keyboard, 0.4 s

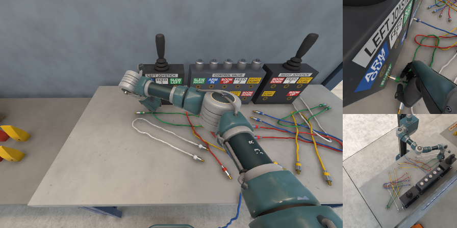R -117 483 511, -35 85 40, 93 38 1, 8, tips 15 33 105, 17 66 107, 7 45 62, -10 43 56, -22 42 50. Base. Head 0 47. Camera 520, 0 73 68, 100 0 0

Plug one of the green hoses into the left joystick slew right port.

> d1 z2 thumb 1 -3 0 middle 0 -1 7 ring 0 -2 6 little 0 -1 5
